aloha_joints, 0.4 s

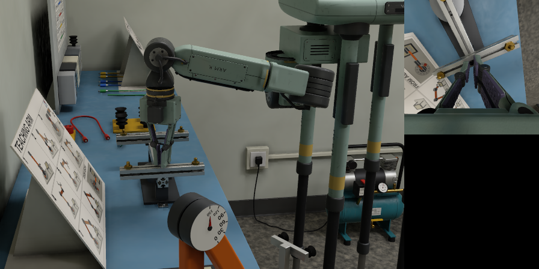R joints -87 104 78 92 75 102 106, 628 332 968, 0 0 -100, -91 41 0, 8. Torso joints 619. Base. Camera 740 1611 1452, -15 -94 -32, -99 16 1
[-1.524, 1.815, 1.353, 1.602, 1.310, 1.775, 1.858, 0.07, 0.619, 0.000, 0.000, 0.000]

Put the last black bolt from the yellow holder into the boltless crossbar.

[-1.516, 1.807, 1.352, 1.601, 1.319, 1.772, 2.419, 0.18, 0.619, 0.000, 0.000, 0.000]
